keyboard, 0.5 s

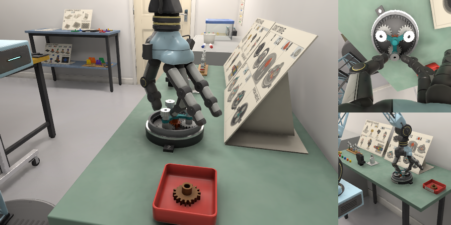R -7 222 549, -1 100 0, 74 1 -67, 32, tips 0 -29 175, 30 124 157, 0 27 178, -30 124 157. Camera 313, 0 40 92, 100 -1 0

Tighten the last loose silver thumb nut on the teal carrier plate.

> r1 q45
